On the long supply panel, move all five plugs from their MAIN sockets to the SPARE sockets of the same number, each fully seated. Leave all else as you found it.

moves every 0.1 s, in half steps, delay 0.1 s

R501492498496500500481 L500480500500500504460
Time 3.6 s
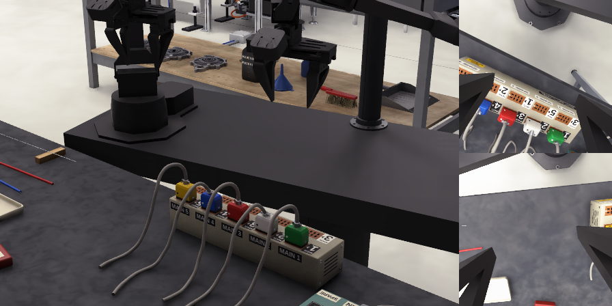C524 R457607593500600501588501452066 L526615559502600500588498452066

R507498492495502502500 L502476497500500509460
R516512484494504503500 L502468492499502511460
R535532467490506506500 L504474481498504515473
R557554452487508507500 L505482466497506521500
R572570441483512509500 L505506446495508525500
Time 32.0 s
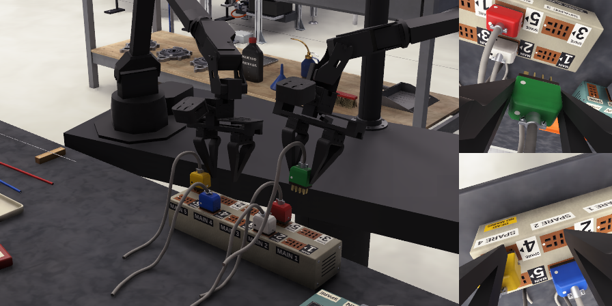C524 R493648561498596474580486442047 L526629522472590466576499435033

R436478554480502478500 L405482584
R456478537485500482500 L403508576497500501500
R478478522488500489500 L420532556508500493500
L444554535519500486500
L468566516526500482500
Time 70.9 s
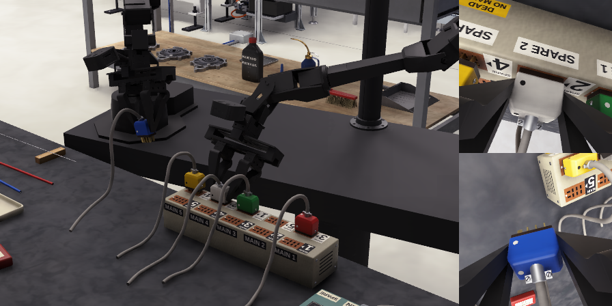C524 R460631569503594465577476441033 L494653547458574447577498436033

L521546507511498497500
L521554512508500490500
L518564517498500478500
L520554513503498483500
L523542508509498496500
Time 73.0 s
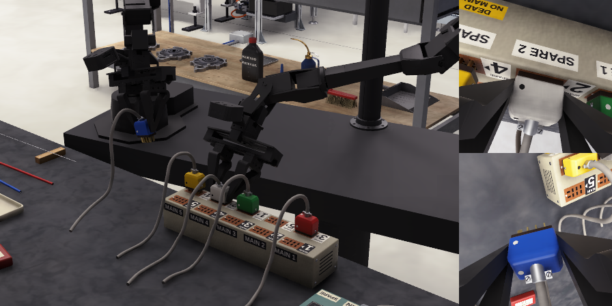C524 R460631569503594465577476441033 L494653547458574447577497436047

L493472501
L495470502
L499454513499502511500
L509434530497502514500
L520416550492502518500
L526402569488502521500
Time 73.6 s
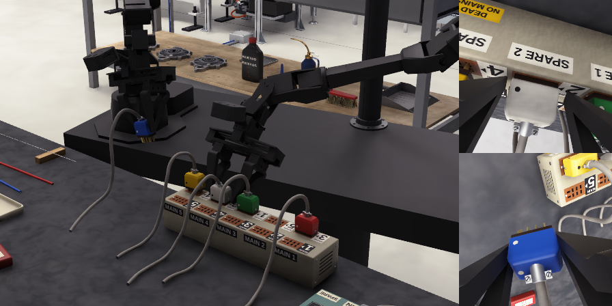C524 R460631569503594465577476441033 L496652549458572445577497437047

L502416579484502521500
L468442578481502517500
L442458564482500515500
L434478544486498513500
L444486514491498511500
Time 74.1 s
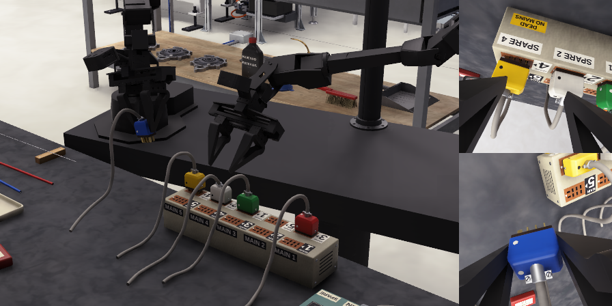C524 R460631569503594465577476441033 L492645563451562438577497436047

L454486488
L466486479
hold
hold
hold
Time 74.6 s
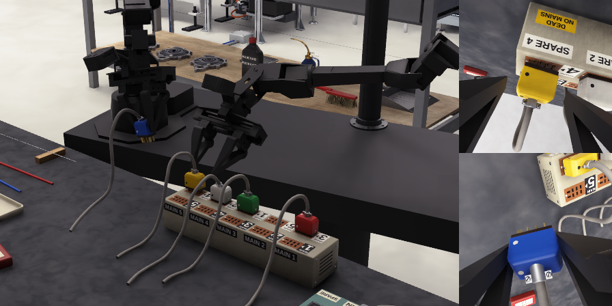C524 R460631569503594465577476441033 L486647562450560437577498437047

L490482492500498504500
L488486484
L485492478
L479494472
L477494471
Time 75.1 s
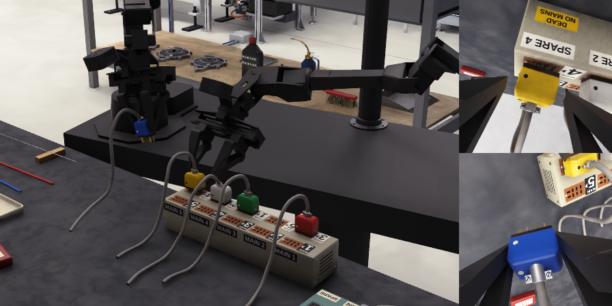C524 R460631569503594465577476441033 L485648560451560436578497437047

L478492474
L483486481
L487482490502502505460
L490478497502502505460
L491476500502502505460
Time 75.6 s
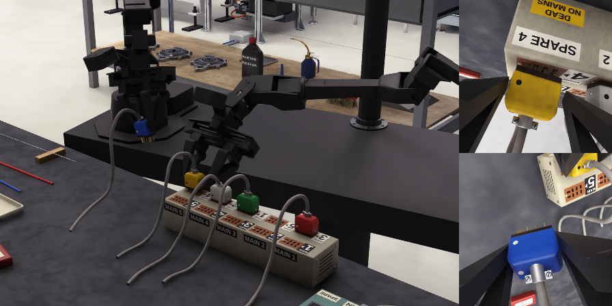C524 R460631569503594465577476441033 L483650556451560436578497437033

L494478499502500505490
L494478499502500505490
L494478499502500505490
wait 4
L489432499508500523500
L486398501512502532500
L484406505502506517500
L483418511487510499500
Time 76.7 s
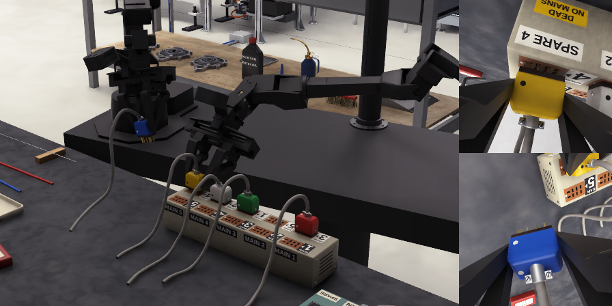C524 R460631569503594465577476441033 L483650556449560438578501437033

L483406506492506510500
L485410506505500528500
L488428509506496526500
L493446508500494512500
L499458506493496501500
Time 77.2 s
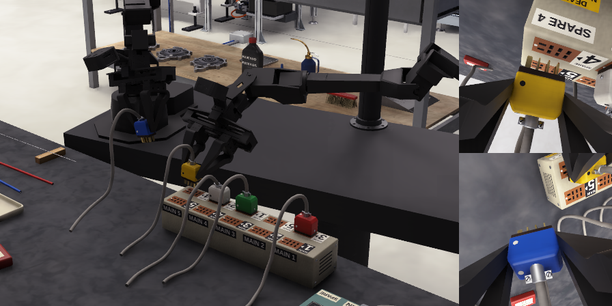C524 R460631569503594465577476441033 L481644556447557437578503437033

hold
hold
hold
hold
L496474500
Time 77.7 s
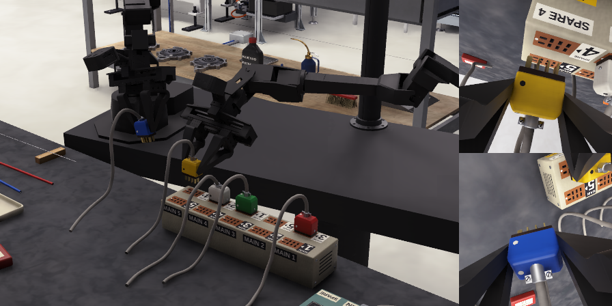C524 R460631569503594465577476441033 L481644557449557436579500438033

hold
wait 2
L497450505499502511500
L499428511497502514500
L502412517491502520500
L506386522485502526500
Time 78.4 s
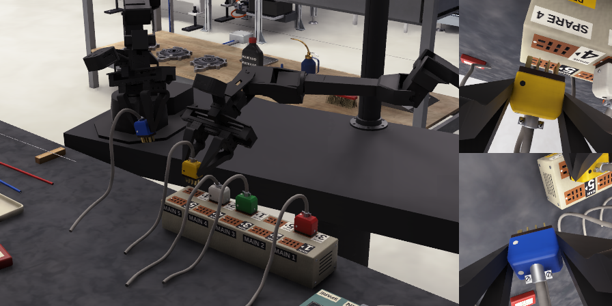C524 R460631569503594465577476441033 L482645557450556435579499438033

L513378521481502530500
L524382514477504529500
L543396489480502523500
R503486495 L560410462486502517500
R512492486498498503500 L581428437
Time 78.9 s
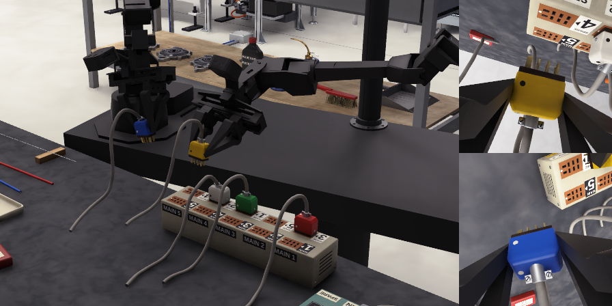C524 R460631569503594465577476441033 L487635559443541429578501438033

R527502476501498507500 L594444422496502507500
R548518463506498515500 L602454412
R567528453509496521500 L602460411500502504500
R583536446511494525500 L603464413501502503500
R589540442511492525500 L599468418502504501500
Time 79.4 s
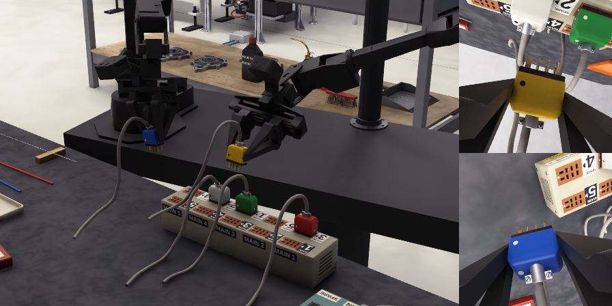C524 R467636565495595471578485440033 L505633544443540428578500438033

R583534450510494524500 L578486422510502494500
R566526459509494521500 L552506428518502487500
R547516469 L519530442526502482500
R530512475501498507500 L497540457529500482500
R516514484498500503500 L487532474522500489500
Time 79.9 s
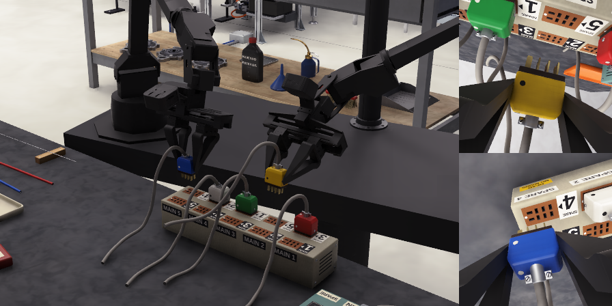C524 R481645558483596479582502443033 L518639530448553433577496436033

R507516492 L481524489515500494500
R503510495497500501500 L486520497
L492516498
R500500500 L493508496501500503500
hold
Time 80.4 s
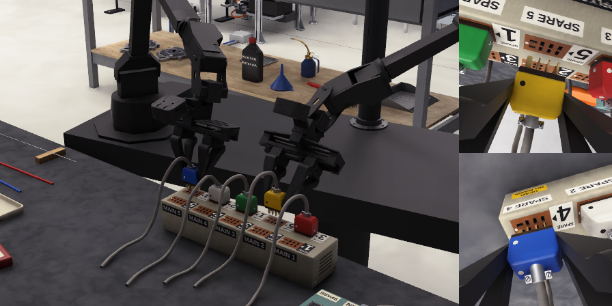C524 R482649557481596480582504442033 L516646528451561438577498437033

L497496496
hold
hold
R504496497498498499500
R506498497
R506500497499498497500
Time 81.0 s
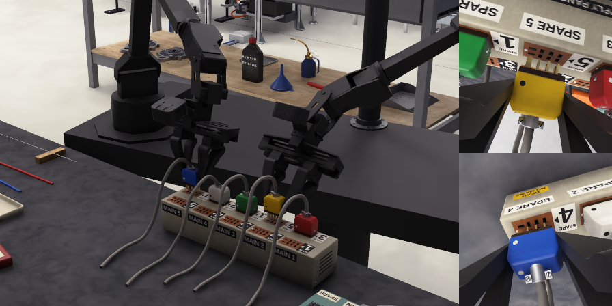C524 R482649557481596480582504442033 L516647528452562438577497437033

R506502497
R505504496
R503506495500500500500
hold
hold
R498480495496500500500
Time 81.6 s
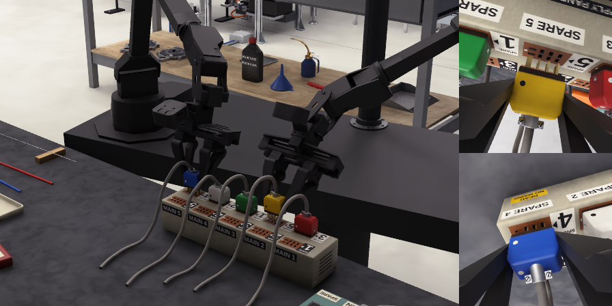C524 R482650557482596480582504443033 L516647528452562438577497437033

R498462492492498498500
R498470492494498499500
R498484492496498500500
R498492492496500500500
R499498493497502501500
R498500495
hold
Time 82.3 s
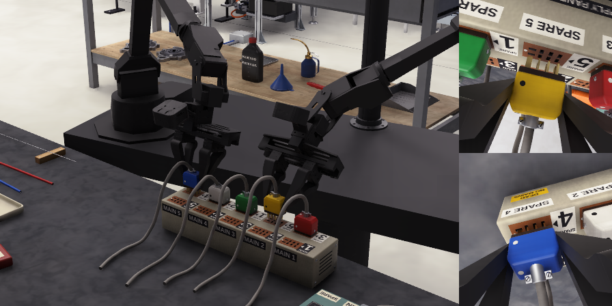C524 R482650556481596480582504443033 L516647528452562438577497437033

hold
R502478497495500497500
R502464497493498496500
R503472499496498495500
R503488499497498496500
R501496498498500499500
R503502499500502500500
R504502497
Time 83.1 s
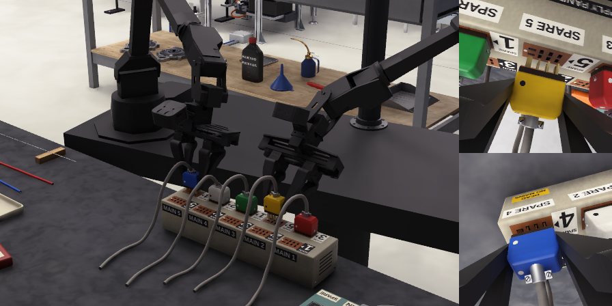C524 R482651557482596480582504443033 L516647528452562438577497437033

hold
R504500497
hold
R503502499
R501520507504500500500
R498538515508500498500
R496540519503500490500
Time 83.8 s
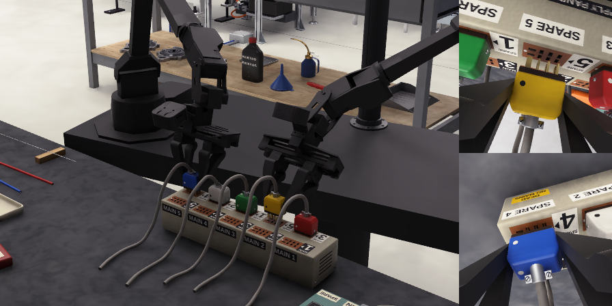C524 R482652557482596481582504443033 L516647528452562438577497437033

R495536522499500486500
R497536517510500503500
R502538513522502519500
R497534517516502511500
R495530522504500493500
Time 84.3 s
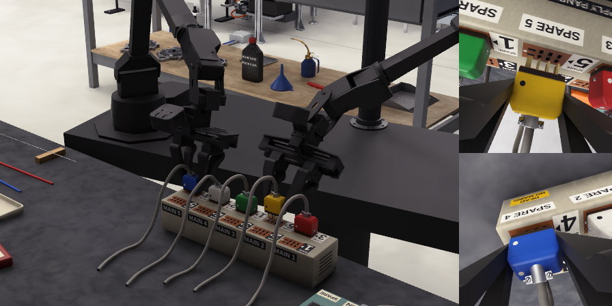C524 R482652557481596481582505443033 L516647528452562438577497437033

R496532519506500497500
R498532515516502511500
R497528517514500508500
R496526520503500495500
R497528517505500498500
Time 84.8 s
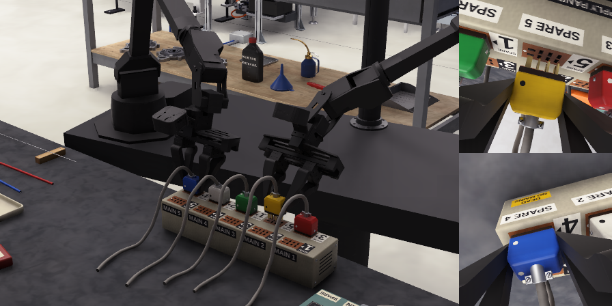C524 R482653557483596480582503443033 L517647528452562438577497437033

R499530513516502511500
R497526517512502507500
R496522520504500493500
R496526519506500497500
R498528515516502509500
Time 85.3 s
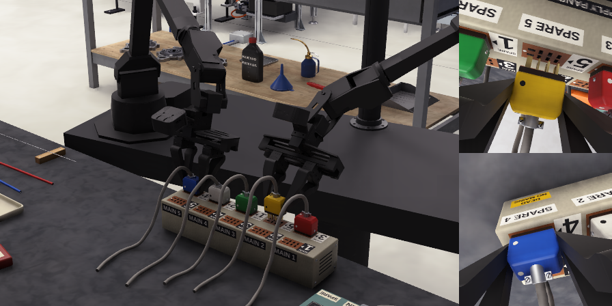C524 R482653557484597479582501443033 L517647528452562438577497437033

R497524517512502507500
R496520520503500495500
R497520517501500494500
R499518511504500500500
R502498501504500505500
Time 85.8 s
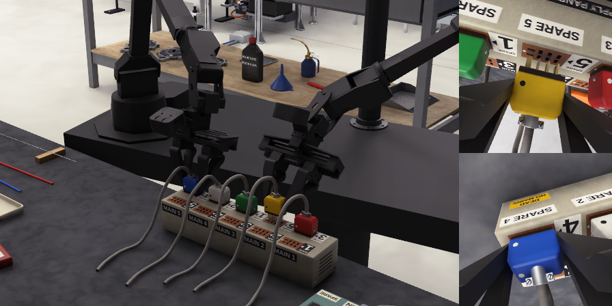C524 R482654557485597479582501443033 L517647528452562438577497437033

R504482493501500503500
R503478490497500501500
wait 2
L496490500499502502500
L496492500
L494494499
L494498499499502502500
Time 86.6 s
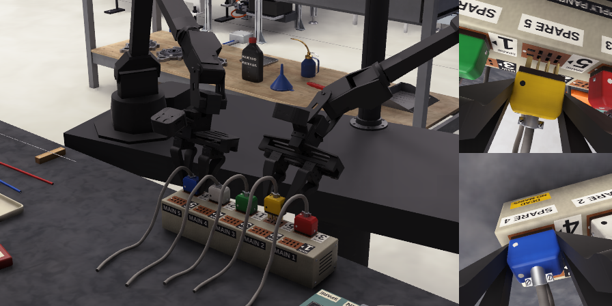C524 R482654557483597481582503443033 L517648528452562438577497437033

L496500500498502499500
L496502500
L497500498
hold
hold
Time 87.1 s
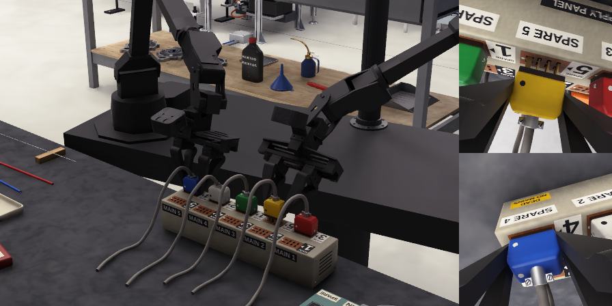C524 R482654557483597481582503443033 L516649528452562438577496436033

hold
L508526502504500497500
L516554504504498493500
L517566510500498484500
L519568515497500477500
L521558512508498490500
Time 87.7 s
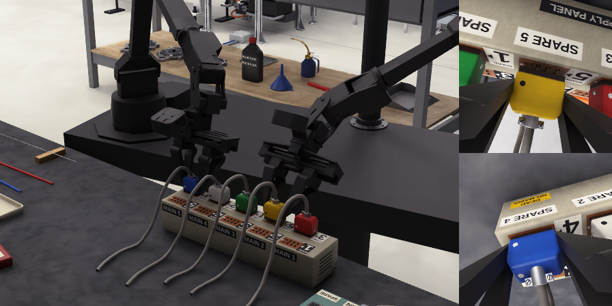C524 R482654557483597481582503443033 L516650528452561437577494436033

L524552506519498506500
L522558510512500495500
L519562515499500477500
L520552513501500482500
L523544508513498498500
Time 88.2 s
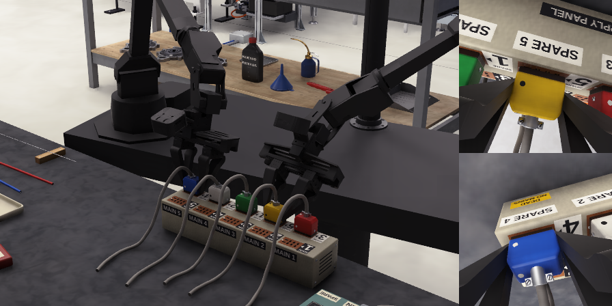C524 R482654557483597481582503443033 L516651528452562438577495436033

L522550510508498493500
L520554513498500478500
L519548511500500484500
L522542505511500497500
L520548509508500490500
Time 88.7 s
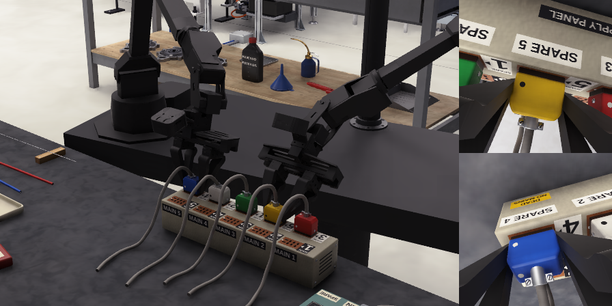C524 R482654557483597481582503443033 L516652528451562439577498436033

L517554514498500478500
L519546511502498485500
L521540507509498496500
L519544511507500492500
L517550514499500481500
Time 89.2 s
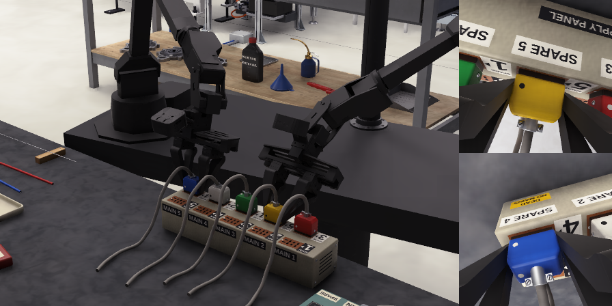C524 R482654557483597481582503443033 L516652528450562439577499436033

L516538511498498483500
L514518508502498492500
L503492506503500504500
L493468508501502510500
L492462507
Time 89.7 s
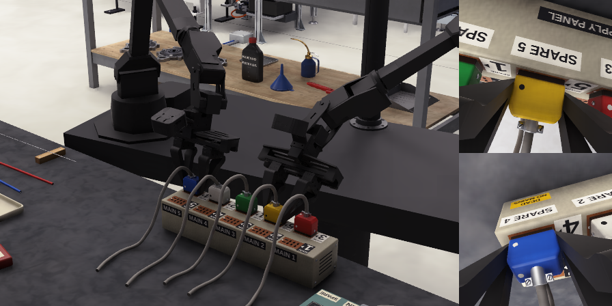C524 R482654557483597481582503443033 L516652528452562438577497436033

L490462506500502509500
hold
hold
R503478490494500499514 L490462506500502509514
hold
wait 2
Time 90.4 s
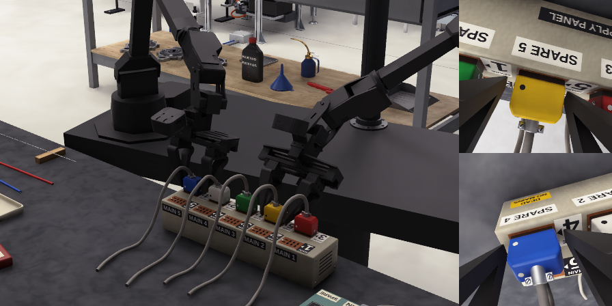C524 R482654557482597481582503443047 L516652528451562438577497436047

R506476494 L492460507
R510464503 L500454516504502505500
R516452513493500496500 L511446529508500502500
R523436524 L524434543513500498500
R530424533 L535428549517498494500
R537414537 L537426544524498490500
R540408539490500497500 L536424534529496489500
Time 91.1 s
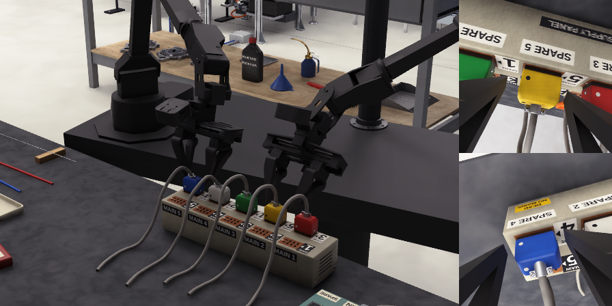C524 R485648560483596480582503443047 L521647534455569443576496436047

R544404540 L534422526535494487500
R545402539 L532418525536494485500
R539412533490500497500 L530418524537494484500
R530424524 L529422525536494485500
R519440511 L521428523531496490500
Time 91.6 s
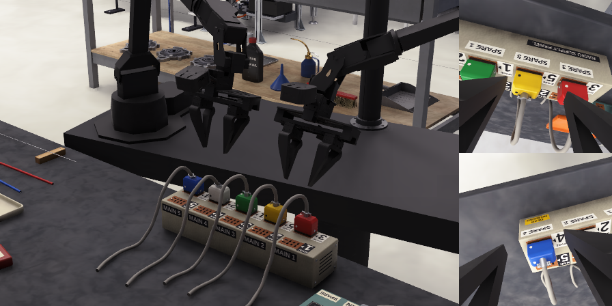C524 R492637569482596479582503442047 L529640540470586458577496436047

L515436518523496497500
L506446510515498502500
hold
hold
hold
